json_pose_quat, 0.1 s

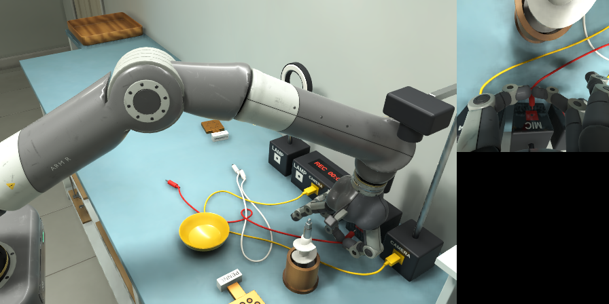R 750 -88 35, -2 15 -99, -32 94 15, 0, tips 0 -15 158, 30 106 170, 0 8 160, -30 106 171. Base. Camera 317 -575 689, 28 77 -57, 94 -34 0
{"arm": {"position": [0.750, -0.088, 0.035], "rotation": [0.000, 0.161, -0.984, -0.075], "gripper": 0.000, "thumb": [0.000, -0.015, 0.158], "index": [0.030, 0.106, 0.170], "middle": [0.000, 0.008, 0.160], "ring": [-0.030, 0.106, 0.171]}, "base": [0.000, 0.000, 0.000]}

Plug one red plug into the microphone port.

{"arm": {"position": [0.752, -0.085, 0.037], "rotation": [-0.005, 0.140, -0.987, -0.073], "thumb": [0.000, -0.012, 0.157], "index": [0.030, 0.105, 0.171], "middle": [0.000, 0.002, 0.158], "ring": [-0.030, 0.105, 0.171]}}
